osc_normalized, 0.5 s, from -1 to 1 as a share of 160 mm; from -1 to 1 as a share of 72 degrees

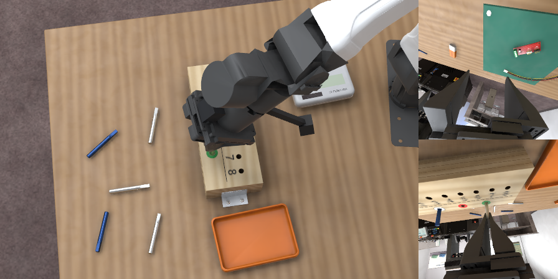R 384 -158 73, 61 18 -77, -30 95 -1, 6. L 349 325 116, 41 -19 -89, -6 97 -24, 75. Camera 367 244 1045, 2 -39 -92, -100 -5 0

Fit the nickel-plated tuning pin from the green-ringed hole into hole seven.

[-0.150, 0.019, 0.179, 0.017, -0.031, 0.025, 1.00, 0.000, 0.000, 0.000, 0.000, 0.000, 0.000, -1.00]
